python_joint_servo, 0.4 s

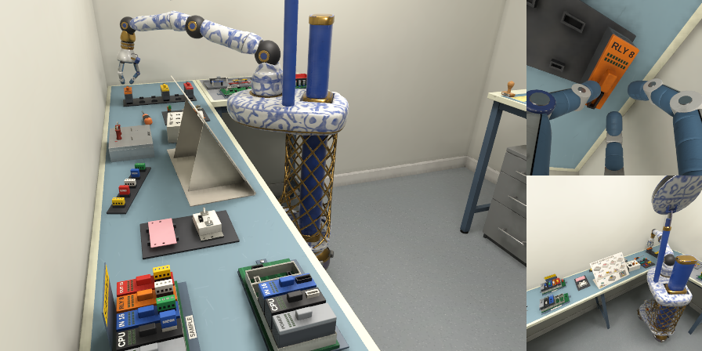R joints 5 67 12 30 -6 74 -30, 750 2 111, 16 10 -98, 85 49 19, 32, tips 0 -24 146, 20 12 146, -21 12 146. Torso joints 582. Base. Camera -311 1743 578, 19 -87 -45, -98 -22 0
arm.servo_j([0.089, 1.172, 0.217, 0.525, -0.104, 1.291, -0.524])
arm.gripper.move(0.032)
arm.move_thumb(0.000, -0.024, 0.146)
arm.move_index(0.020, 0.012, 0.146)
arm.move_middle(-0.021, 0.012, 0.146)
torso.move(0.582)
base.move(0.000, 0.000, 0.000)

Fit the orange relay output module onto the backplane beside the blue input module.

arm.servo_j([0.091, 1.166, 0.217, 0.551, -0.104, 1.269, -0.521])
arm.move_thumb(0.000, -0.024, 0.147)
arm.move_index(0.021, 0.012, 0.147)
arm.move_middle(-0.021, 0.011, 0.147)
